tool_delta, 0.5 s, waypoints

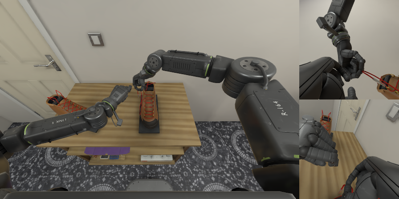R -60 421 412, -9 94 -33, -72 17 67, 0, tips 14 33 91, 16 43 92, 5 38 54, -8 36 48, -18 34 44. L -108 410 384, 16 66 73, -50 69 -51, 6, tips 15 -26 90, 15 -53 91, 5 -37 62, -8 -34 55, -18 -32 50. Base. Head 0 50. Camera 718, 0 77 64, 100 0 0

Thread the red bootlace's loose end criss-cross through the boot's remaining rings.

R505502496513489456501t501505497i501495496m500500500r500500500l500500500 L513506497499471536501t500500500i500500500m500500500r500500500l500500500 B500500500 E500500
